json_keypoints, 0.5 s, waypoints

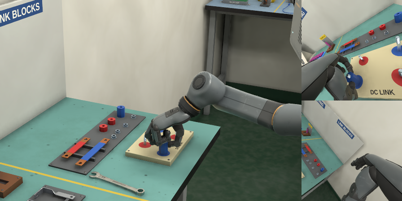R 495 -156 453, 0 0 -100, 100 0 0, 96, tips 17 -13 122, 29 106 124, 6 107 125, -18 107 121. L 511 229 37, 3 0 -100, -99 -16 -3, 9, tips 17 -29 107, 25 -63 109, 6 -45 63, -13 -42 57. Camera 445 1500 719, 8 -92 -39, -100 -9 2
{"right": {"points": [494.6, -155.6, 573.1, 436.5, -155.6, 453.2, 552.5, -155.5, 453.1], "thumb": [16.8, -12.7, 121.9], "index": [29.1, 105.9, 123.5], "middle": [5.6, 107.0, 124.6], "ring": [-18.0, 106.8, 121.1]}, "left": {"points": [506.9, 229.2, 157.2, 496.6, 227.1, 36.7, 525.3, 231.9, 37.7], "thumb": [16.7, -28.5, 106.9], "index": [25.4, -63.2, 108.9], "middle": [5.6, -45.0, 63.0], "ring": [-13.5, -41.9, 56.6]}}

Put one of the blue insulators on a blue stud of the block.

{"right": {"points": [494.7, -155.6, 573.1, 436.6, -155.6, 453.1, 552.6, -155.5, 453.1]}, "left": {"points": [507.0, 229.3, 151.5, 501.3, 227.9, 31.2, 521.0, 231.2, 31.9], "thumb": [17.2, -32.0, 106.4], "index": [24.9, -58.7, 106.9], "middle": [5.6, -44.5, 63.7], "ring": [-13.5, -42.9, 56.6]}}
